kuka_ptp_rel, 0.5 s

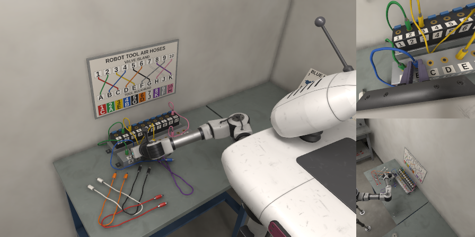R joints 33 91 -105 111 -151 66 92, 837 196 70, 80 12 -59, 14 -99 -2, 14. Torso joints 619. Base. Camera -142 542 1025, 69 -41 -60, -47 -88 6

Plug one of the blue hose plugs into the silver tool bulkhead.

PTP_REL {A1 0.49, A2 1.30, A3 1.67, A4 0.94, A5 2.05, A6 0.72, A7 -1.01}
GRIP(24.0)
